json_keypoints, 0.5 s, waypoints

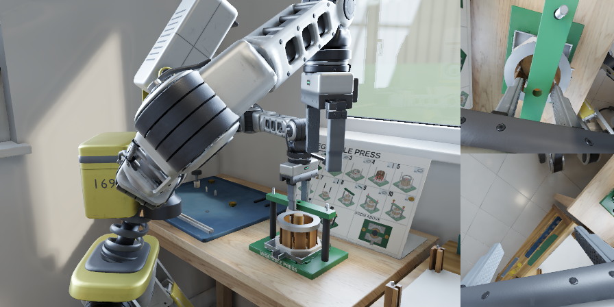R 330 -301 404, 0 0 -100, 0 100 0, 110. L 392 142 158, 0 0 -100, -77 -64 0, 44. Base. Camera 173 -864 535, 3 97 -22, 100 -3 -2
{"right": {"points": [330.1, -300.9, 523.9, 330.1, -365.8, 403.9, 330.1, -235.8, 403.9]}, "left": {"points": [391.7, 142.6, 278.0, 367.8, 121.9, 158.0, 416.8, 162.9, 158.1]}, "base": [0.0, 0.0, 0.000]}

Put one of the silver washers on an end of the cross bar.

{"right": {"points": [330.2, -300.9, 524.0, 330.2, -365.8, 404.0, 330.2, -235.8, 404.0]}, "left": {"points": [391.2, 146.8, 305.0, 367.2, 125.8, 185.0, 416.2, 166.9, 185.1]}, "base": [0.0, 0.1, 0.000]}
